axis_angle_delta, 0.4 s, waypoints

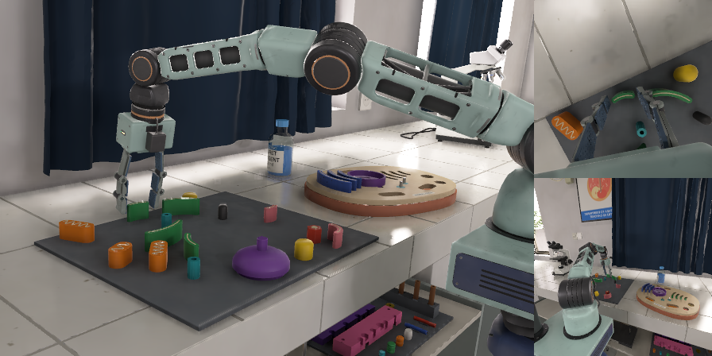R 709 291 52, 21 -3 -98, -14 -99 0, 60. Base. Camera -204 952 400, 63 -73 -25, -75 -66 5

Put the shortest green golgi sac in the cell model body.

position: 0.0 0.0 -0.2; gripper: 4.3
base: 0.0 0.0 0.0
